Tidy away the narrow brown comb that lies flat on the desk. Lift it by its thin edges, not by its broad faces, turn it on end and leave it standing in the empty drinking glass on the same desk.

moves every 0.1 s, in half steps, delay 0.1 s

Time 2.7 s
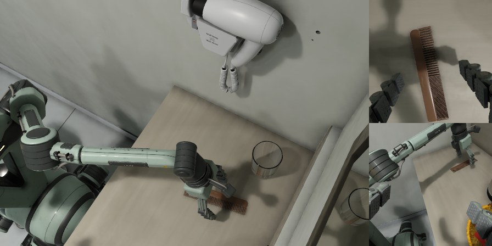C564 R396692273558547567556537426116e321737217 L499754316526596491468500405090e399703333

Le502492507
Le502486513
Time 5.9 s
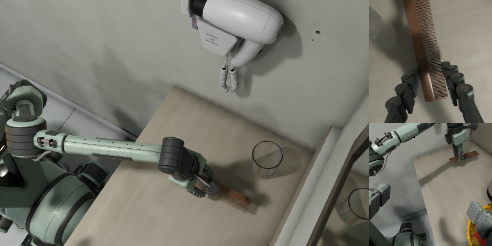C564 R396692273558547567556537426116e321737217 L491744323524597507452518414039e393694337

L514464512527524496500
L514462512527524496500
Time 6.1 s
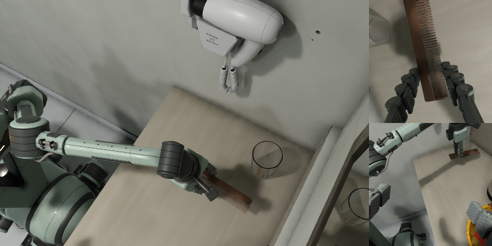C564 R396692273558547567556537426116e321737217 L493740325526595514445527421039e395695337

L517464511525524498500
L517466511525524498500
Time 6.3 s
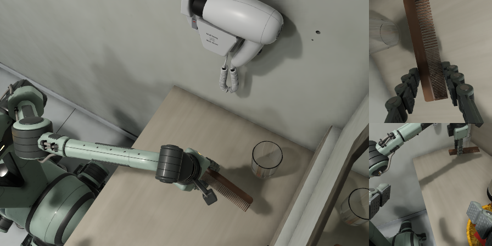C564 R396692273558547567556537426116e321737217 L494736326529593521438535430039e396696337

L517466514527526496500
L518466513527526496500
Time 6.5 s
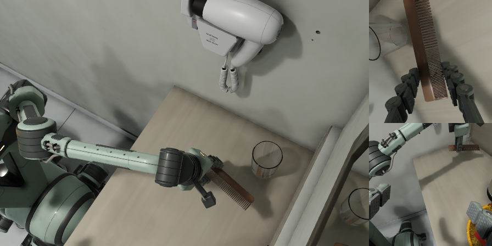C564 R396692273558547567556537426116e321737217 L496732327532591528432543440039e398697337

L518464513525524498500
L518466513525524498500
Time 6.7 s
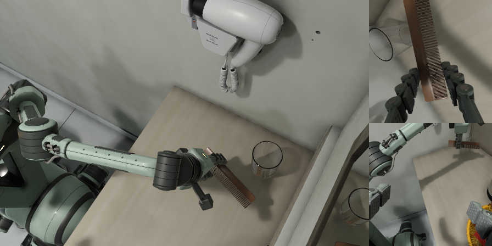C564 R396692273558547567556537426116e321737217 L498728329536587534427549452039e399698337

L519468511525526498500
L519468511525526498500
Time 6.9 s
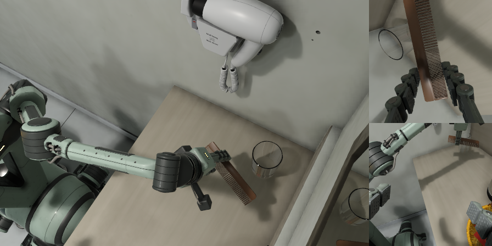C564 R396692273558547567556537426116e321737217 L500724330540583538424553464039e400699337

L521468513525526498500
L521468513525526498500
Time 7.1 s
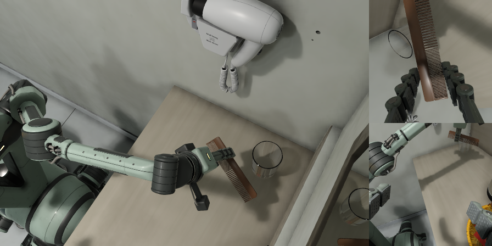C564 R396692273558547567556537426116e321737217 L502721332545579542421557477039e400699337

L522468511525526498500
L522470511526526501500e500494506
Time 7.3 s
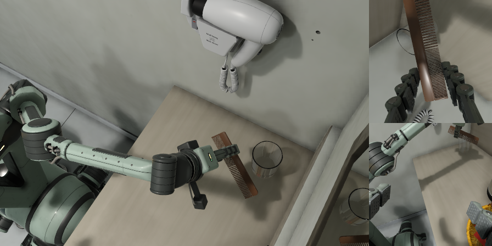C564 R396692273558547567556537426116e321737217 L505717333549575545420559491039e400699337

L522470511526526501500e500494506
L522472511524524499500e496496502
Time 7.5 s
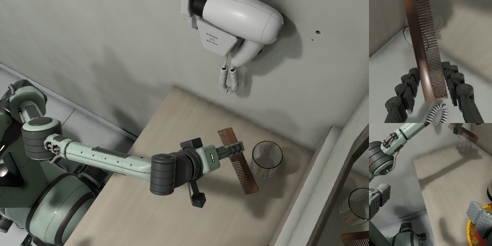C564 R396692273558547567556537426116e321737217 L507714334554570547419558505039e401699338

L523474509526524501500
L523474509526526501500
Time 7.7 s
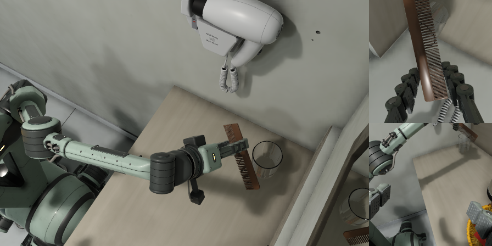C564 R396692273558547567556537426116e321738217 L510711335558566548420557518039e400698338

L525476508526526501500
L522476505526524501500
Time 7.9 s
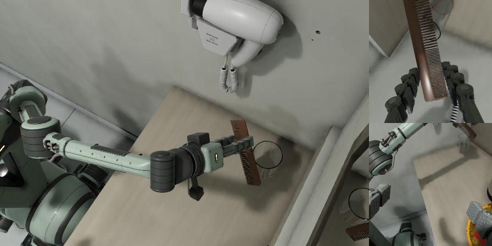C564 R396692273558547567556537426116e322737217 L513708336563561548422554532039e400698338

L522480505527524502500
L523480507528524501500
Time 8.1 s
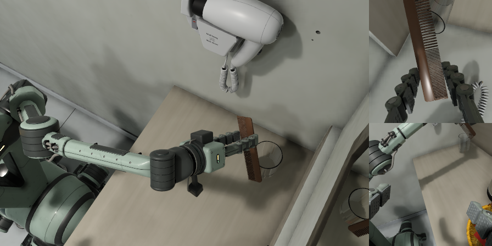C564 R396692273558547567556537426116e322737217 L515706337567557548425550544039e400698338

L523480504527524499500
L523482504526524501500
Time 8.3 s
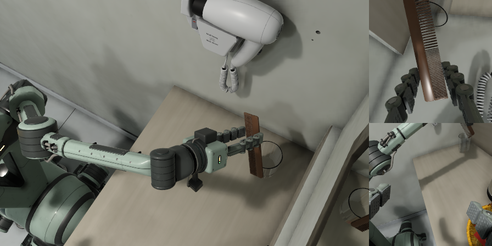C564 R396692273558547567556537426116e322737217 L518703338571552548430544556039e399697338

L521486503527524502500
L521488503527524502500
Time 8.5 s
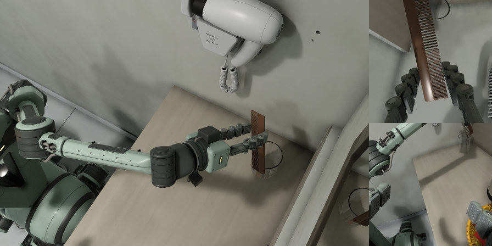C564 R396692273558547567556537426116e322737217 L521701338576546546437535569039e397697337

L521490500527522502500
L521490500528522501500
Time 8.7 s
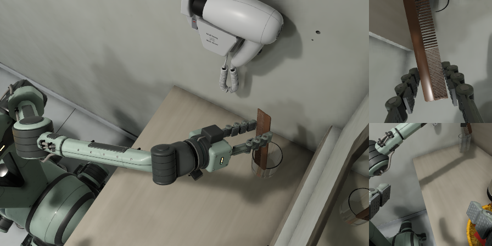C564 R396692273558547567556537426116e322737217 L523700338579543544442529576039e397696337

L521494500528522501500
L518494497528522501500
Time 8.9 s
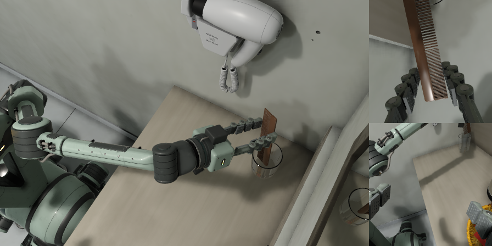C564 R396692273558547567556537426116e322737217 L525700338582539542448520583039e396696337

L517496496527522499500
L515498497523518501500
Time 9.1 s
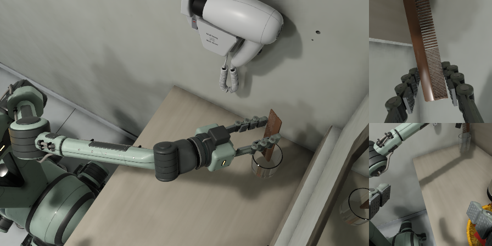C564 R396692273558547567556537426116e322738217 L528699338586533538458508590039e394695336

L511502499517514501500
L507502501508508499500
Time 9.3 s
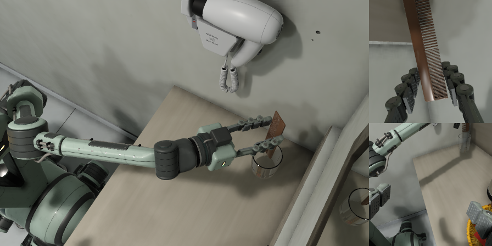C564 R396692273558547567556537426116e322738217 L529699337588532536461502592039e394695337

hold
hold
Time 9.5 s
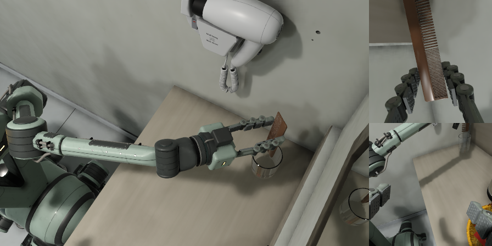C564 R396692273558547567556537426116e322738217 L529699337589531534464500593039e393695337

hold
L500518500502500501500
L502536501e495500496
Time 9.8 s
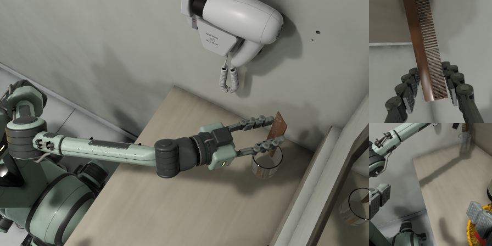C564 R396692273558547567556537426116e322737217 L529699338589531534464500593039e393695336

L504550501e497496500
L503556503499500504500e502500501
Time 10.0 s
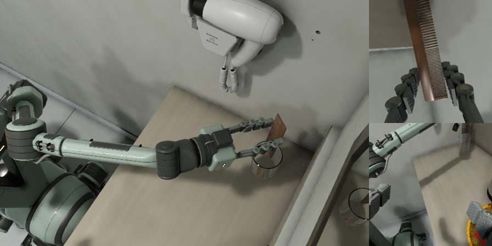C564 R396692273558547567556537426116e321737217 L530704338589531535464500593039e393695336

L507560504498500506500e507510498
L513564503498500506500e512516495
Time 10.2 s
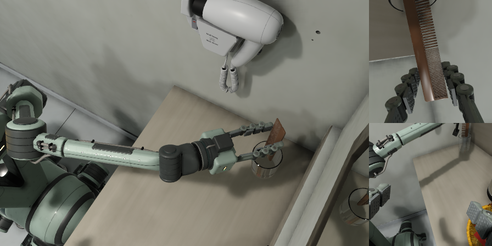C564 R396692273558547567556537426116e321738217 L530709338588532535464499593039e393695336

L516560506499500504500e515516495
L515552507497500503500
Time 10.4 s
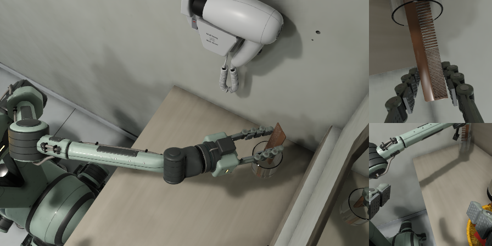C564 R396692273558547567556537426116e322738217 L531716338588534534464499593039e394697335

L510542506
L507534504500500503500
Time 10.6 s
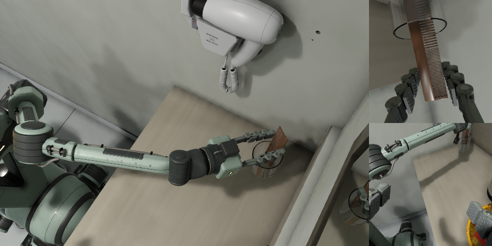C564 R396692273558547567556537426116e321737217 L533723339587536534464500593039e396699334

L503526500
L502520501
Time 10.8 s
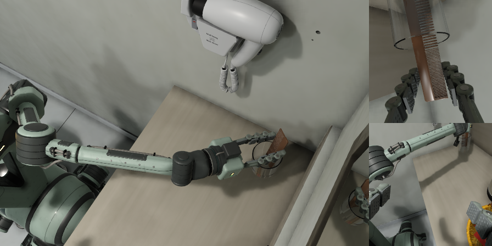C564 R396692273558547567556537426116e321737217 L534726340587536534464500593039e397700334

L500510500
hold
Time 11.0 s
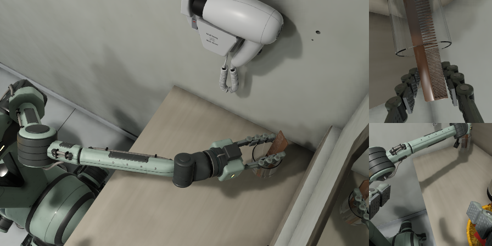C564 R396692273558547567556537426116e321737217 L534728340587536534464499593039e397701334

hold
hold
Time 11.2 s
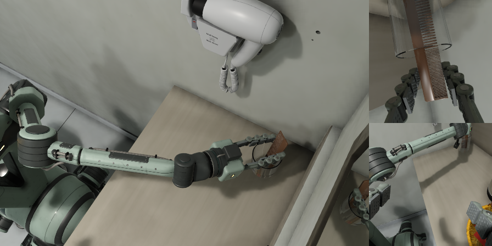C564 R396692273558547567556537426116e321737217 L534729340587536534464499593039e397701334

L500500500500500500537
hold
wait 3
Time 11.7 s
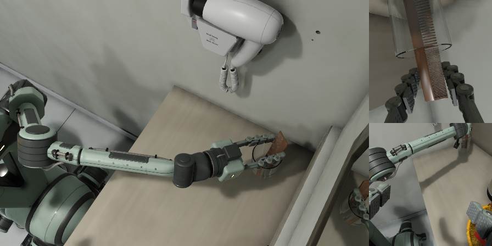C564 R396692273558547567556537426116e321737217 L534729340587536534464499593039e397701334

hold
hold
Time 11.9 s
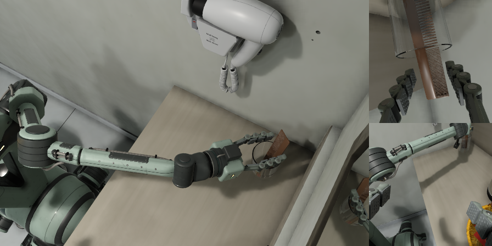C564 R396692273558547567556537426116e321737217 L534729340587536534464499593058e397701334

hold
hold
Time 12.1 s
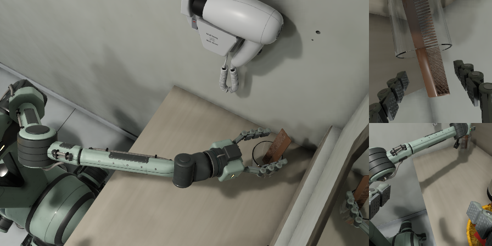C564 R396692273558547567556537426116e321737217 L534729340587536534464499593076e397701334

Le502492510
Le504486514
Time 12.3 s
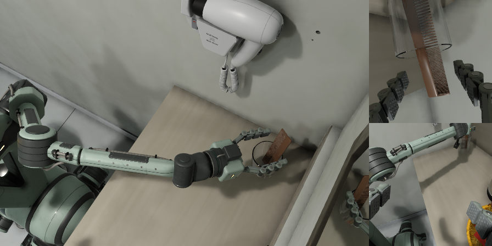C564 R396692273558547567556537426116e322738217 L534729340587536534464499593076e397700334

L496496499
L482486493
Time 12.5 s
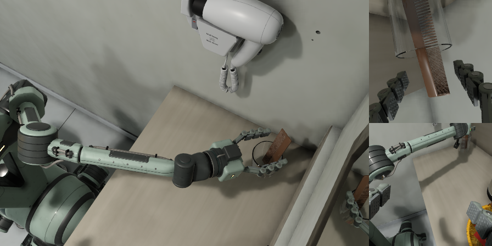C564 R396692273558547567556537426116e322737217 L534728340587536534464499593076e398699335

L466474487e469476502
L458456488497502503500e464462511
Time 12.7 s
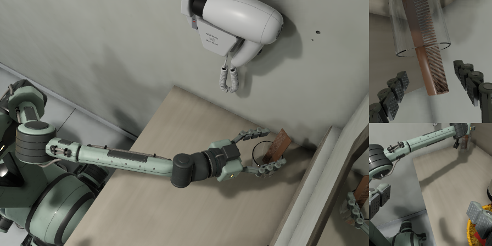C564 R396692273558547567556537426116e321737217 L532727339587536534464499593076e396698335

L457446492496502507500
L459436496495504512500
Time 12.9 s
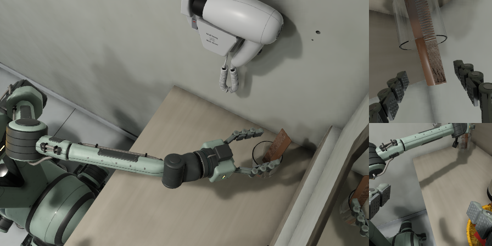C564 R396692273558547567556537426116e322738217 L528723338587537533464500593076e392694336

L463432500495506515500
L469430505494506516500
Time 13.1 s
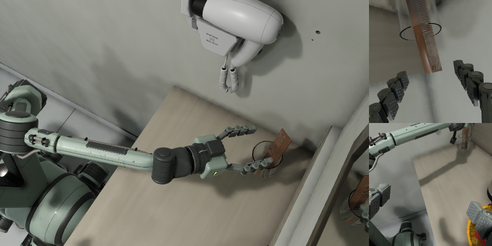C564 R396692273558547567556537426116e322737217 L523716337586541531466500594076e388689339

L474436506494506516500e491476523
L478446507497504510500e491484516
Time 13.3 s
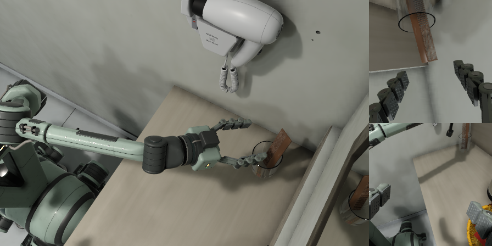C564 R396692273558547567556537426116e321737217 L519708337584547528468500595076e386685343

L482462506498502506500e493488515
L492482503
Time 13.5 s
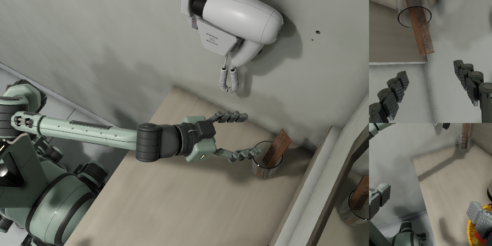C564 R396692273558547567556537426116e321737217 L516702338582551526470500595076e385683344

hold
hold
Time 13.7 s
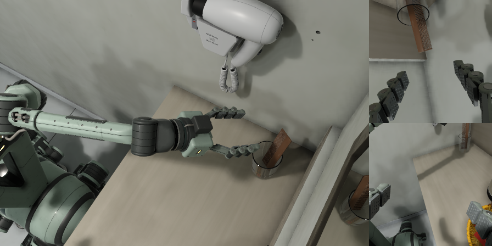C564 R396692273558547567556537426116e321738217 L515699339582552526470500595076e385682346

hold
hold
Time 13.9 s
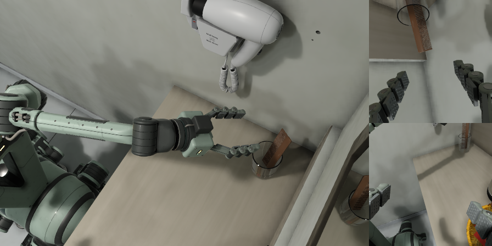C564 R396692273558547567556537426116e322737217 L515699339582552526470500595076e385682346

hold
hold
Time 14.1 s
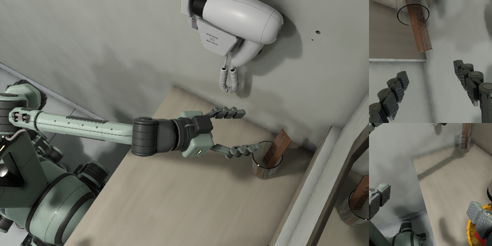C564 R396692273558547567556537426116e322737217 L515699339582552526470500595076e385682346

hold
hold
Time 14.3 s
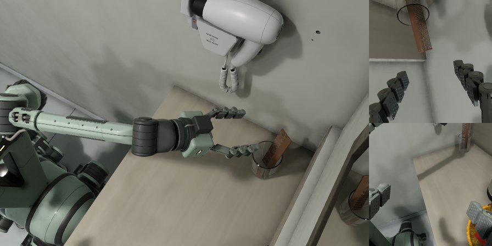C564 R396692273558547567556537426116e322737217 L515699339582552526470500595076e385682346

hold
hold
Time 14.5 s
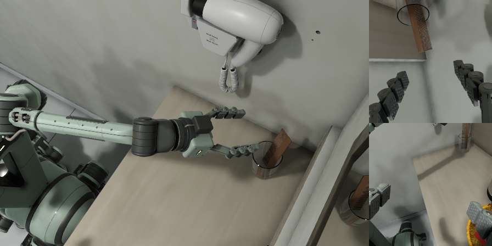C564 R396692273558547567556537426116e322737217 L515699339582552526470500595076e385682346

done
